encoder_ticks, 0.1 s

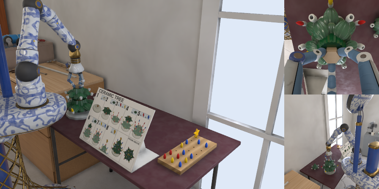R joints -72 23 -35 125 22 37 24, 335 245 942, 1 0 -100, 100 -3 1, 29, tips 0 -22 146, 19 12 146, -19 12 146. Torso joints 572. Base. Camera 82 -1369 1514, 37 85 -37, 92 -39 1
1223,2314,1648,3471,2299,2466,2318,29,0,-22,146,19,12,146,-19,12,146,572,0,0,2048

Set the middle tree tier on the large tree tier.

1232,2323,1657,3475,2309,2453,2308,14,0,7,129,-16,-10,118,15,-10,118,572,0,0,2048
